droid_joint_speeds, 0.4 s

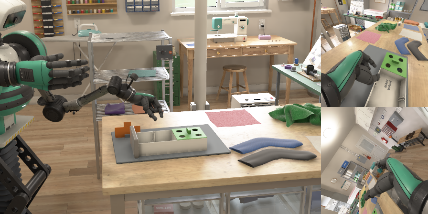R joints 3 36 49 140 -111 66 -87, 393 -343 490, 67 74 7, 74 -67 -5, 96, tips 15 -12 123, 21 106 124, 4 106 125, -13 107 122, -28 104 102. L joints 10 23 -8 115 -2 -73 86, 547 261 125, 55 -34 -77, -55 -84 -2, 13, tips 15 -27 124, 15 -66 125, 7 -44 74, -10 -40 66, -21 -39 60. Torso joints 371. Base. Camera 735 -1391 713, -10 94 -31, 99 10 -2

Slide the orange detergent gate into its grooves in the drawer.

[0.00, 0.00, 0.00, 0.00, 0.00, 0.00, 0.00, 0.00, 0.000, 0.000, 0.000, 0.000, 0.000, 0.000, 0.000, 0.000, 0.000, 0.000, 0.000, 0.000, 0.000, 0.000, 0.000, -0.40, -0.16, -0.04, 0.48, -0.73, -0.48, 0.53, 0.87, 0.000, 0.000, 0.000, 0.000, 0.000, 0.000, 0.000, 0.000, 0.000, 0.000, 0.000, 0.000, 0.000, 0.000, 0.000, 0.000, 0.000, 0.000, 0.000]
